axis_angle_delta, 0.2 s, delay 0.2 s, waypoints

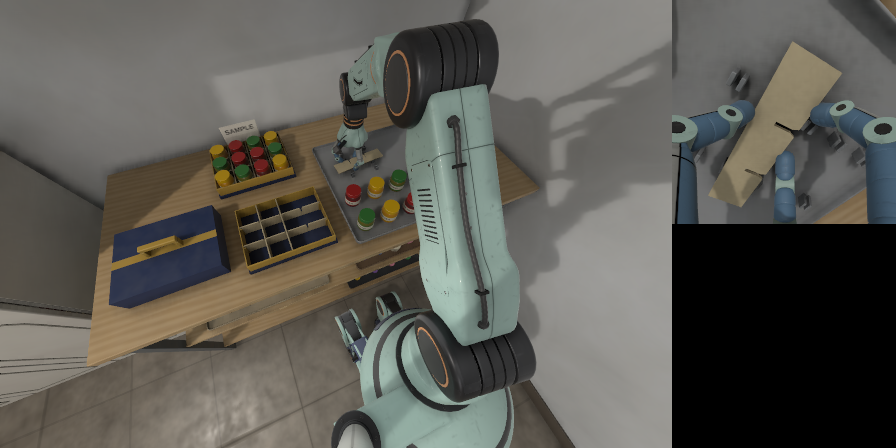R 550 -86 847, -1 0 -100, 100 8 -1, 50, tips 0 -35 147, 27 17 146, -27 17 146. Base. Camera 36 185 1433, 44 -19 -88, -39 -92 0

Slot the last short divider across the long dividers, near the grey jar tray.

position: 0.0 0.0 0.4; rotation: -0.15 -0.74 0.65 0.4; gripper: 2.7; thumb: 0.0 1.0 -0.3; index: -1.0 -0.7 -0.3; middle: 1.0 -0.7 -0.3
base: 0.0 0.0 0.0
